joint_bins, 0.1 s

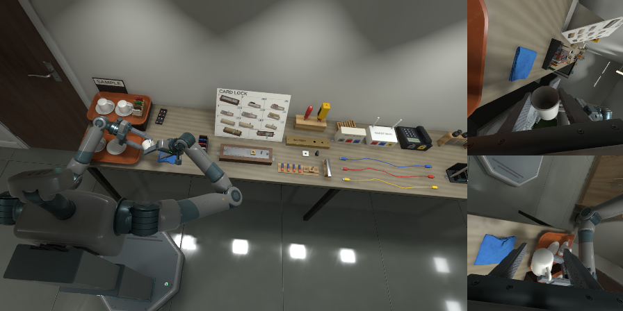R joints 35 48 -28 128 -89 80 -130, 478 -142 169, 6 71 -70, -19 69 69, 85. L joints 34 8 -24 94 87 -87 -112, 556 -86 134, -19 -92 -35, 47 -40 79, 64. Torso joints 701. Base. Camera -195 -528 1427, 49 -2 -87, 7 -100 6

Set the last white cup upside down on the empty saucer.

130 124 125 124 124 128 127 170 128 128 128 128 128 128 128 108 128 128 128 128
